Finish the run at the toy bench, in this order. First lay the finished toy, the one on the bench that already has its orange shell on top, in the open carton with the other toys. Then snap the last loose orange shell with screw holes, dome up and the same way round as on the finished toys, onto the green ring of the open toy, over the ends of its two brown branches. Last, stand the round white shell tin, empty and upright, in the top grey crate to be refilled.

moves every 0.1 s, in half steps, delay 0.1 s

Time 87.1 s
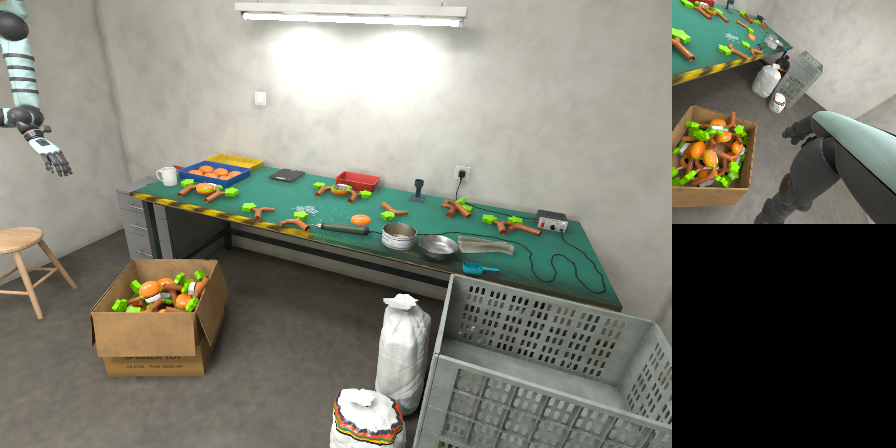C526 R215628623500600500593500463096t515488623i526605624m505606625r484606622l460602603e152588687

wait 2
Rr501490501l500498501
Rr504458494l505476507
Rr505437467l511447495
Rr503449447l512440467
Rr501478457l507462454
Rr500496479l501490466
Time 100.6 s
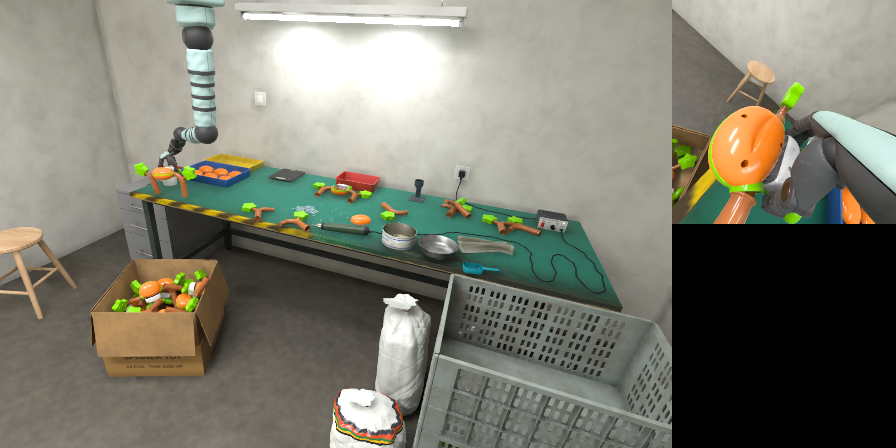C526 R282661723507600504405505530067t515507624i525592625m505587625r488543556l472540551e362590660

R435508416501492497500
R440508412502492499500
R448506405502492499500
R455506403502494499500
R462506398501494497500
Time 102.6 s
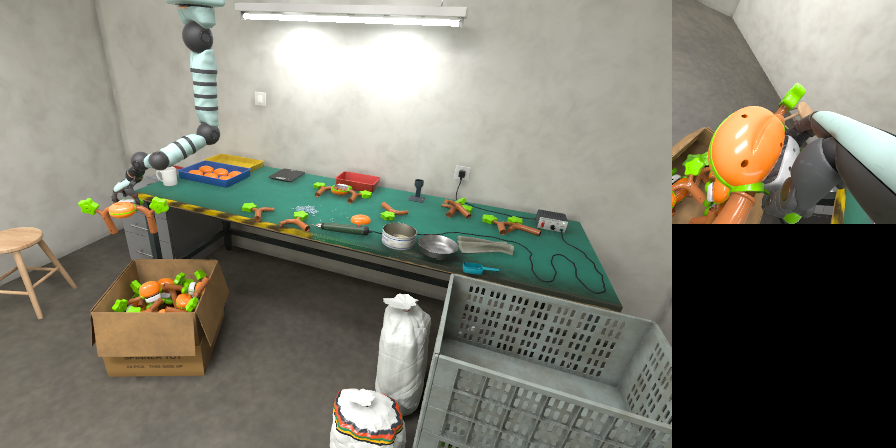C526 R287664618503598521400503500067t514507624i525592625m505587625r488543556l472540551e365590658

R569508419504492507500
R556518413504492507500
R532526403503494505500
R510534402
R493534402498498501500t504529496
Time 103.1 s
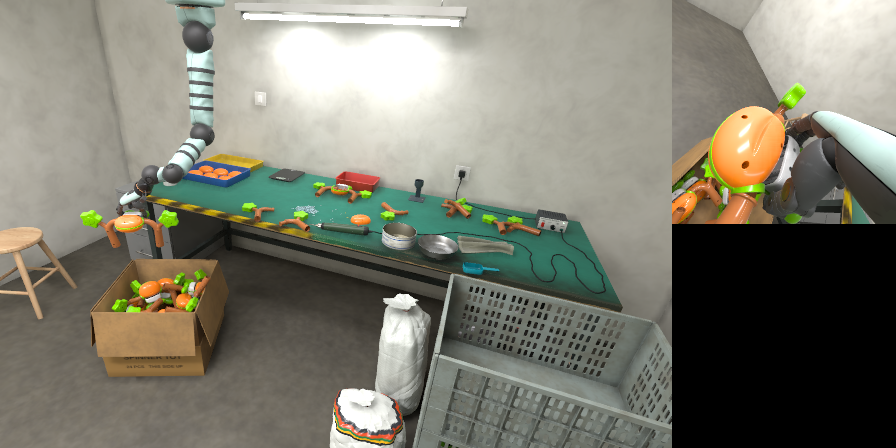C526 R299670594496597525400497495067t514507624i525591626m505587625r488543556l472540551e361589641

R489532409
R489526421498500497500
R491518434
R496510464
R500502488499500498500
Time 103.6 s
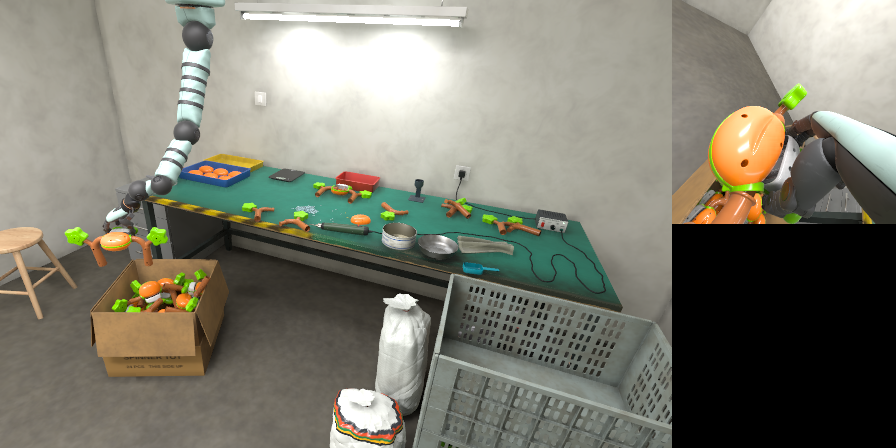C526 R297676575497597524400498495067t515507624i525592625m505587625r488543556l472540551e356583621

hold
hold
hold
R500504500
R500510500e501512502
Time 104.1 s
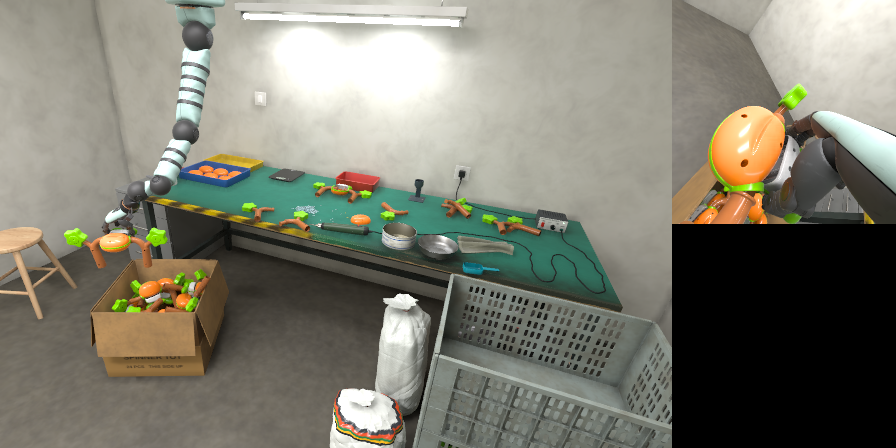C526 R297677575498597524400499495067t515507624i525592625m505587625r488543556l472540551e356582619

R500516500e502522503
R501524502e502530503
R500532500e501534502
R499538498e500538500
R499544498e498538497
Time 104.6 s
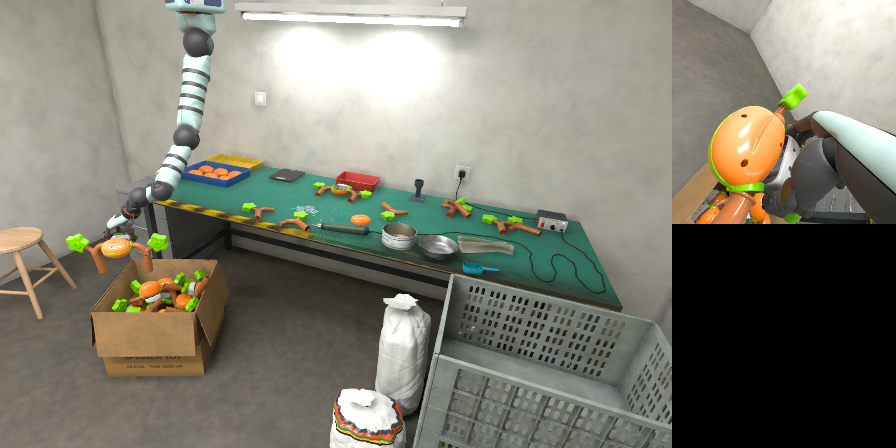C526 R297683575498597524400499495067t515507624i525592625m505587625r488543556l472540551e356588619

R499550498e497536492
R500544500e498538497
R500538500e501540502
R500538500e502542503
R500538500e501542502
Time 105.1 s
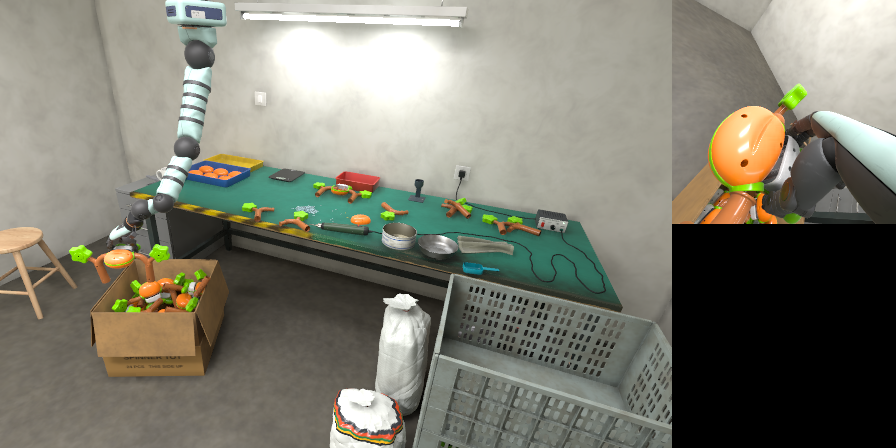C526 R297697575497597524400499495067t515507624i525592625m505587625r488543556l472540551e355600618

R500540500e501540502
R500538500e501540502
R500538500e500540500
R500538500e500540500
R500538500t502529497e501540502
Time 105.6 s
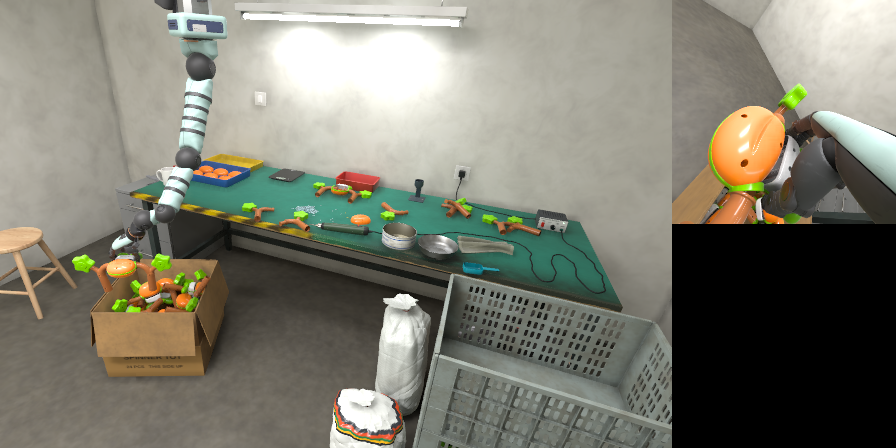C526 R297707575497597524400499495067t515507624i525592625m505587625r488543556l472540551e355609618

R499536498e501540502
R499536498e501540502
R500536500e501540502
R500538500e501540502
R500542500e500540500
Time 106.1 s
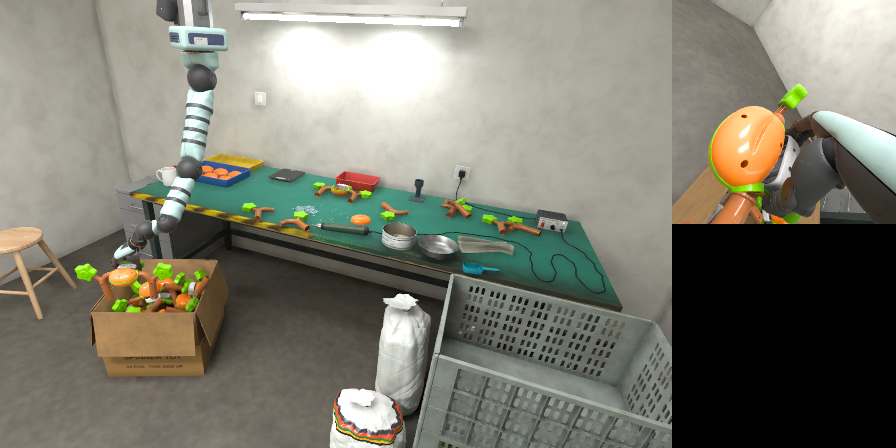C526 R297718575497597524400499495067t515507624i525591626m505587625r488543556l472540551e355622618

R501540497e500540500
R500538500e501542502
R500540500e500540500
R500540500e500540500
R499536498e501542502
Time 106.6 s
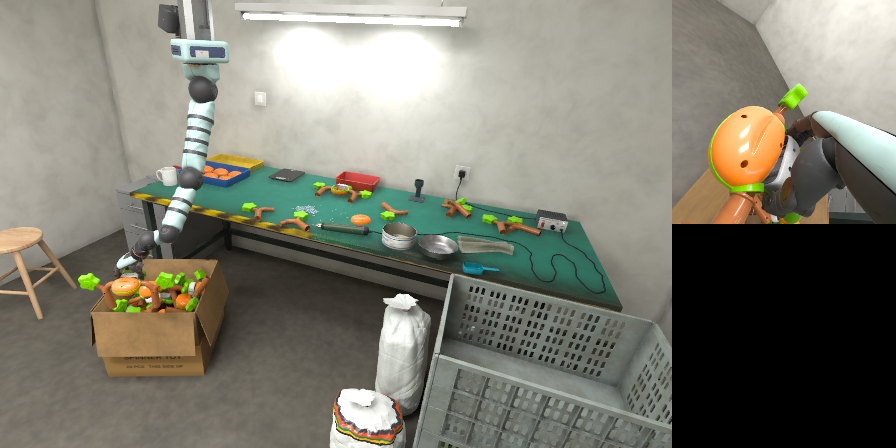C526 R297730575497597524400499495067t515507624i525591626m505587625r488543556l472540551e355633618

R500536500e501542502
R500536500e501540502
R500538500e501540502
R500538500e500540500
R500538500e500540500
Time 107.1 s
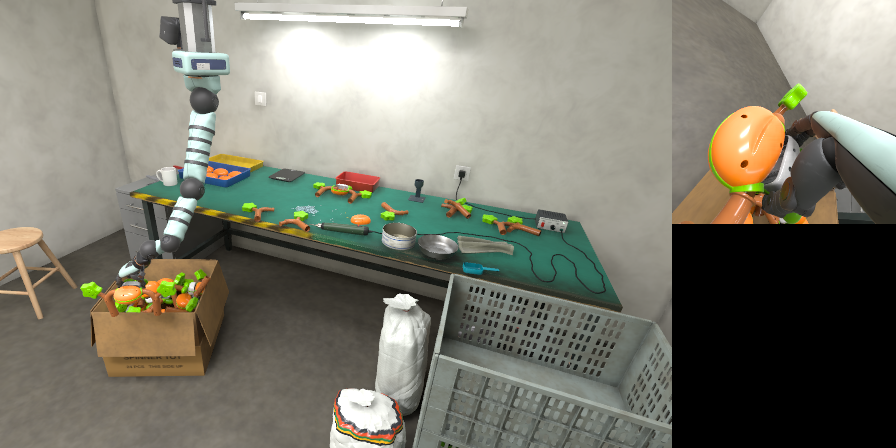C526 R297740575497597524400499495067t515507624i525591626m505587625r488543556l472540551e355644618

R499540498e500540500
R499540498e500542500
R500538500e501542502
R500538500e501542502
R500538500e501542502
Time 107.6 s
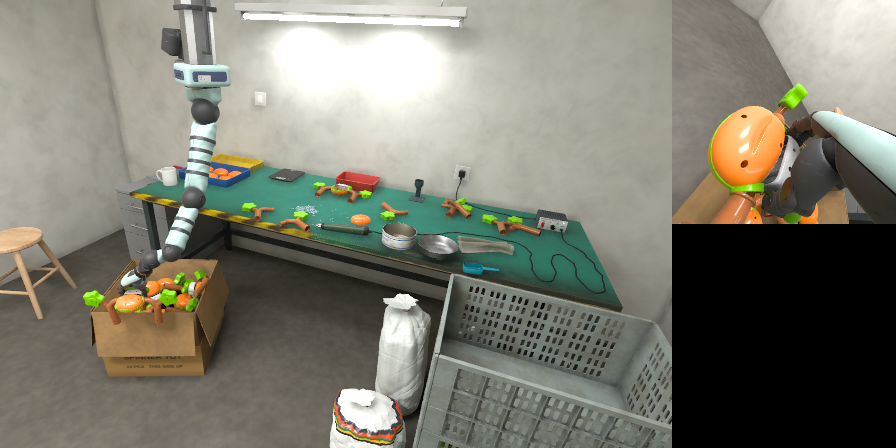C526 R297750575497597524400499495067t515507624i525591626m505587625r488543556l472540551e355653618

R500536500e502542503
R500532500e502542506
R500524500e503538508
R499514498e502526503
R499508498e500510500
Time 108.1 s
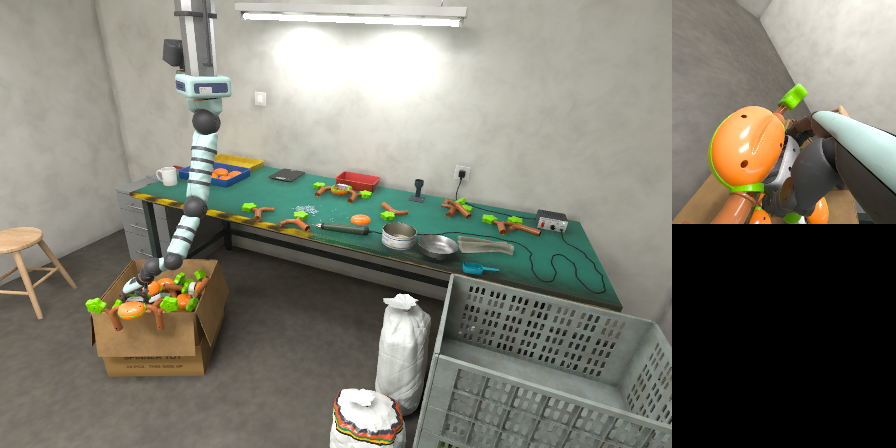C526 R297759575497597524400499495067t515507624i525591626m505587625r488543556l472540551e356665619

hold
hold
hold
R500508529
R497516557
R497524576
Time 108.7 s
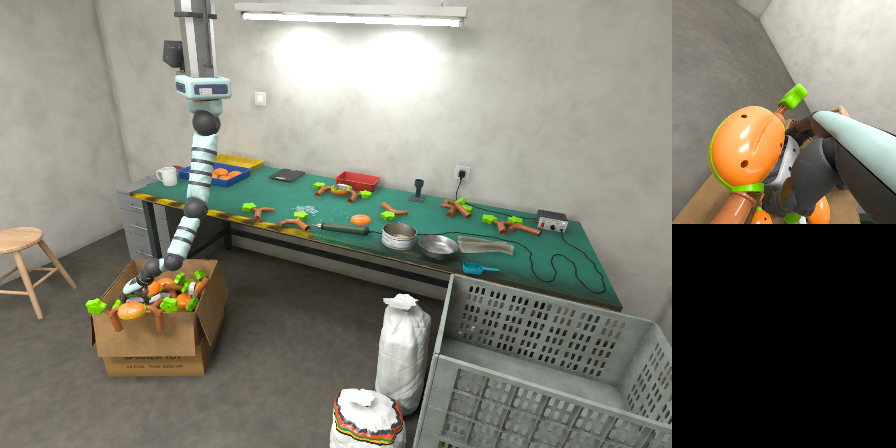C526 R297760578497597524400499495067t515507624i525591626m505587625r488543556l472540551e356667625

R497522572
R497520564
R496522567
R497524569
R496526567
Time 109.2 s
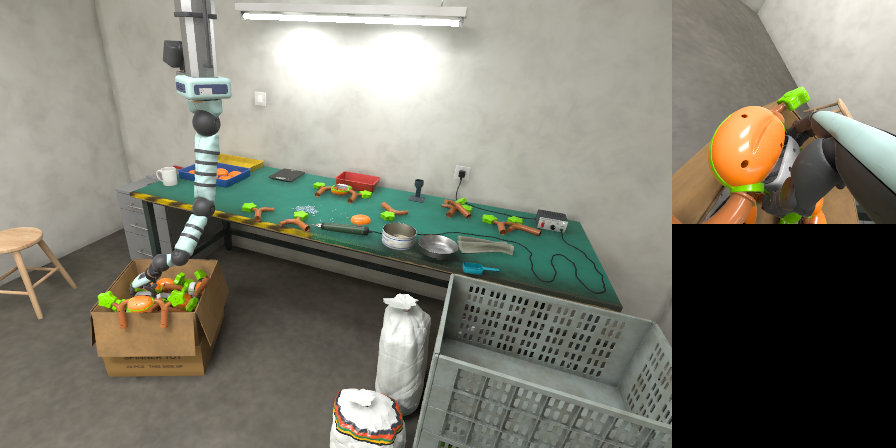C526 R296766598498597524400499495067t515507624i525591626m505587625r488543556l472540551e359672642

R497528564
R497528564500498500500
R497530562500496500500
R497528554
R497524543498498501500
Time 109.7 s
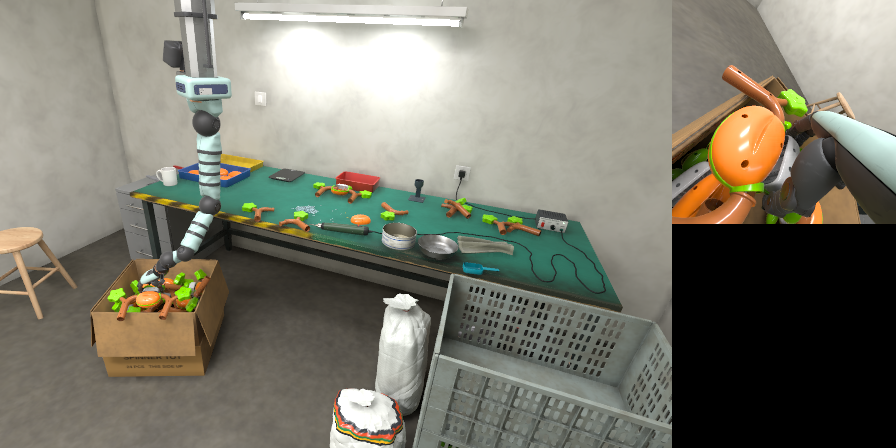C526 R295773614497597524400499493067t515507624i525591626m505587625r488543556l472540551e362673651

R497518533
R499510520500498500500
hold
hold
hold
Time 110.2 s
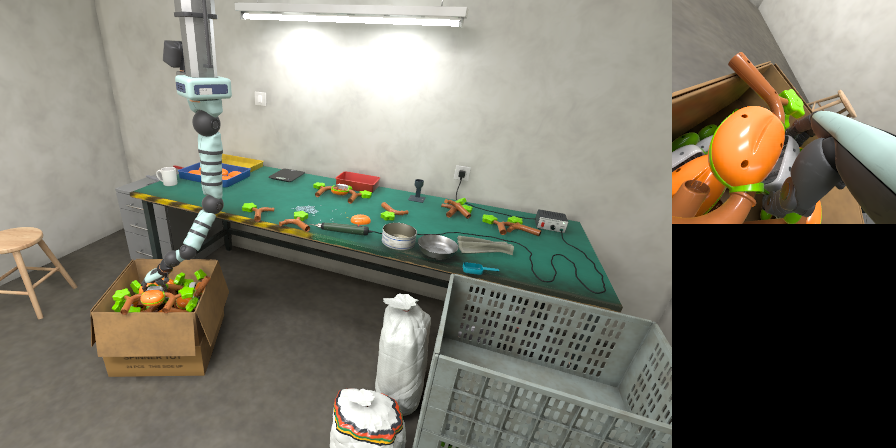C526 R294778621497597524400499492067t515507624i525591626m505587625r488543556l472540551e363673655

R500500500
R499504503500498500500
R499506506
R498506508500498500500
R498508508500496500500
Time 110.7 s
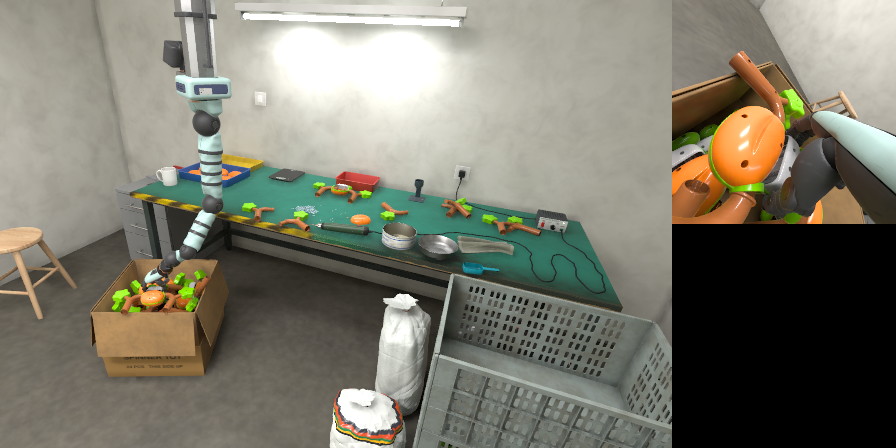C526 R294779622497597524400499490067t515507624i525591626m505587625r488543556l472540551e363673655

R498508508
R497506507500496500500
R497506507
R498508508500498500500
R499508506500496500500
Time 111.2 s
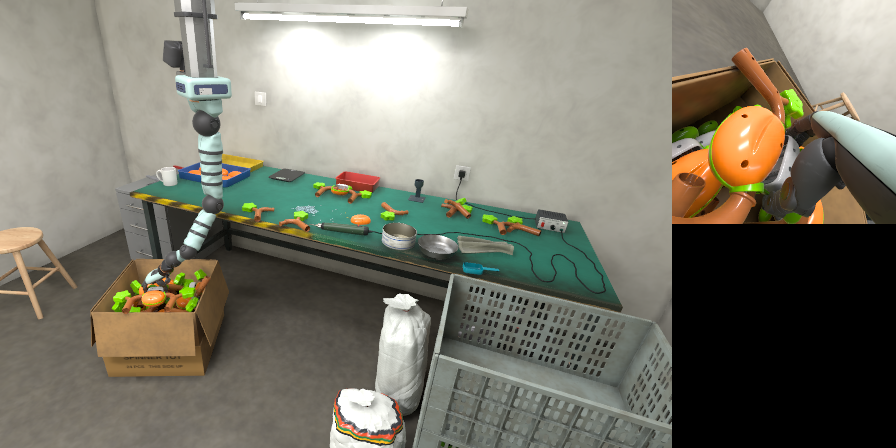C526 R294781624496597524401499487067t515507624i525591626m505587625r488543556l472540551e363673655

R497506507
R497506507500496500500
R497506507
R498508508500498500500
R498506508498496501500
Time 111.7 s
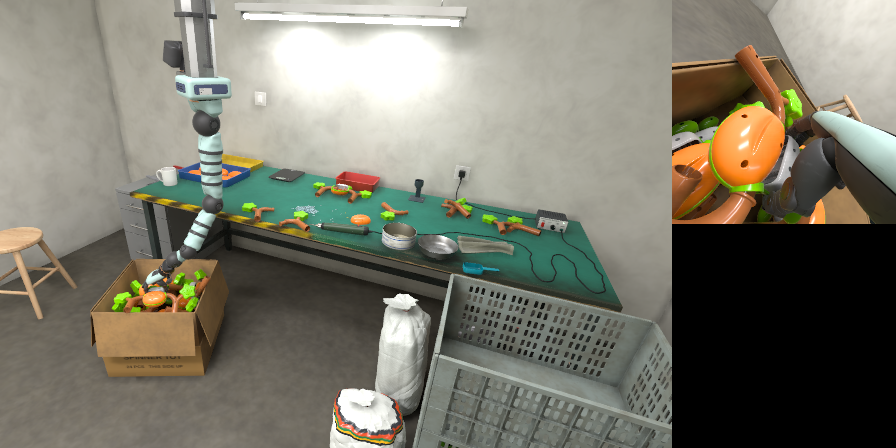C526 R293783626495597524401499484067t515507624i525591626m505587625r488543556l472540551e363673655

R498506508
R499506510500496500500
R499506506
R499506506500496500500
R498506508500496500500
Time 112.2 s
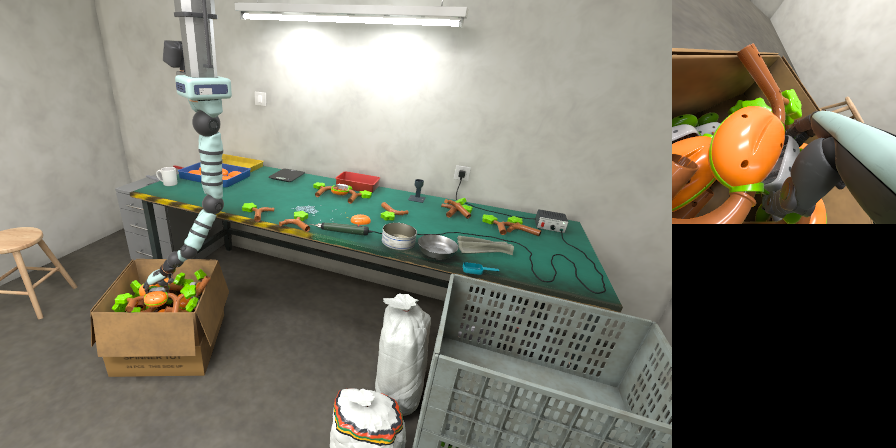C526 R293785628494597524402499481067t515507624i525591626m505587625r488543556l472540551e363673656

R500506512500496500500
R499506510
R499506510500496500500
R499506506
R499506506498496501500
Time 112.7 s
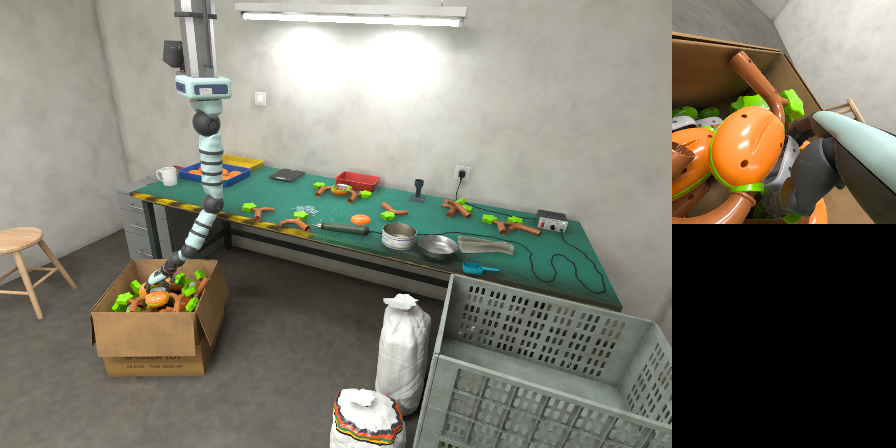C526 R293786631494597524403499478067t515507624i525591626m505587625r488543556l472540551e363673656

R499508506
R499510506500498500500
R499508503
R500508500
R501510502
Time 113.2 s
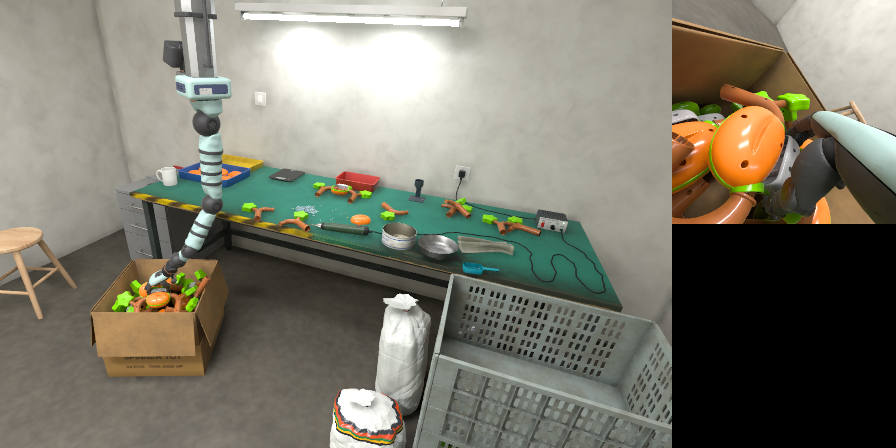C526 R292789632493597523403498475067t515507624i525591626m505587625r488543556l472540551e362673654

R501512502
R500510500500498500500
R503512501
R502498499500500500500
R502494499
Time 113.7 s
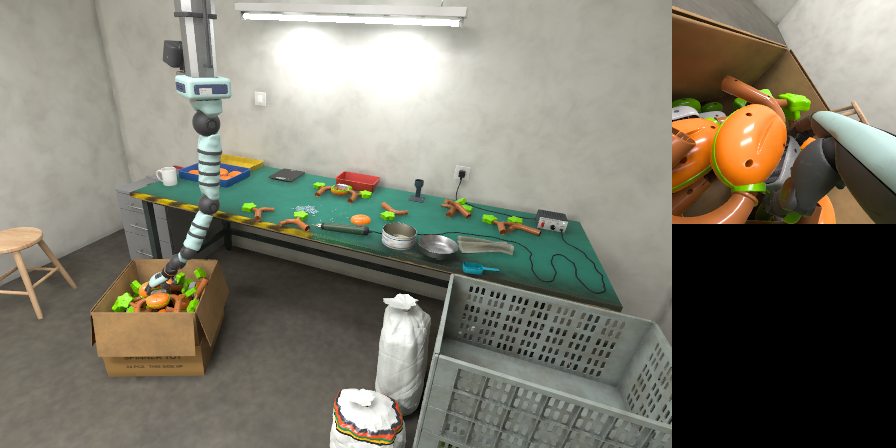C526 R292791632493597523403499475067t515507624i525591625m505587625r488543556l472540551e360673653

hold
hold
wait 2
Rt502523498i499485500m500490499
Rt501509500i500494500m500496500
Rt500499500i500501500m500501500
